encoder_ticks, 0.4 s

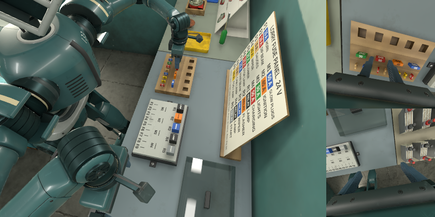R joints 107 73 -77 120 -71 112 -129, 342 -318 251, 0 0 -100, 0 -100 0, 110. L joints 71 73 -74 119 -96 90 -136, 381 321 63, 0 0 -100, -2 -100 0, 40. Torso joints 368. Base. Camera 473 -401 726, -13 55 -82, 98 21 -2
3262,2878,1172,3408,1245,3323,579,110,2853,2877,1201,3400,953,3073,503,40,368,0,0,2048

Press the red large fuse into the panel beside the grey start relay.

3262,2878,1172,3408,1245,3323,579,110,2825,2876,1186,3396,926,3041,502,40,368,0,0,2048
